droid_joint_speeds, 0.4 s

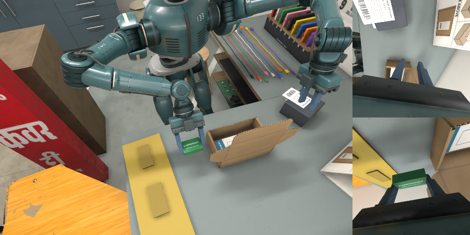R joints 111 37 -118 116 -121 67 -86, 520 -144 121, 61 -5 -79, 8 100 0, 69. L joints 121 43 -116 86 -75 77 -57, 555 260 208, 22 -2 -98, 97 -8 22, 33. Torso joints 324. Base. Camera 801 -260 724, -57 15 -81, 34 94 -7

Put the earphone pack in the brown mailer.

[-0.13, -0.67, 0.21, -0.31, 0.12, 0.22, 0.29, 0.39, 0.00, 0.00, 0.00, 0.00, 0.00, 0.00, 0.00, 0.70, 0.000, 0.000, 0.000, 0.000]
